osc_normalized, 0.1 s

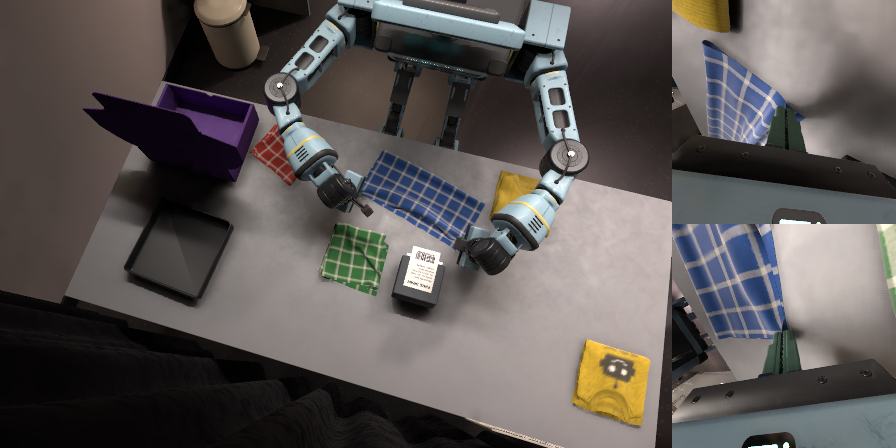R 527 -126 821, -41 20 -89, 88 -18 -45, 1. L 597 195 823, -38 -24 -89, 92 -3 -38, 1. Base. Camera 1026 4 2142, -28 -12 -95, -28 96 -4

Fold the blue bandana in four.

[-0.001, 0.000, -0.007, 0.000, 0.000, 0.000, 0.99, 0.015, -0.003, -0.006, -0.026, -0.041, -0.003, 0.98, 0.000, 0.000, 0.000]
